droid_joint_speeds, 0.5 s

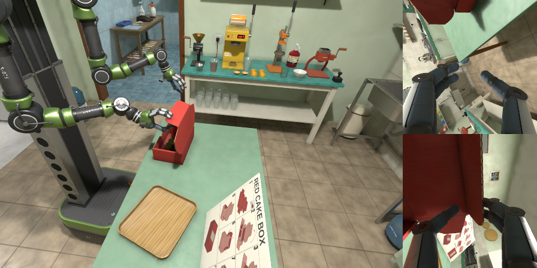R joints -40 -12 102 -47 -49 59, 546 -26 998, 99 0 16, -16 -1 99, 34, tips 0 -29 145, 12 22 145, -12 22 145. L joints 35 -7 116 8 -92 -66, 487 373 960, 76 -30 -58, -42 44 -79, 40, tips 0 29 146, 12 -28 147, -12 -28 147. Torso joints 705. Base. Camera 822 -775 1534, -13 78 -61, 98 20 4

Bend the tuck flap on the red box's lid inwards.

[0.94, -0.01, 0.45, 2.16, -0.64, -1.09, 0.69, 0.000, 0.000, 0.000, 0.000, 0.012, 0.002, 0.000, 0.013, 0.004, -0.17, 0.18, -0.33, 0.81, -0.31, 1.23, 0.68, 0.000, 0.000, 0.000, 0.000, 0.000, 0.000, 0.000, 0.000, 0.000, 0.000, 0.000, 0.000, 0.000]
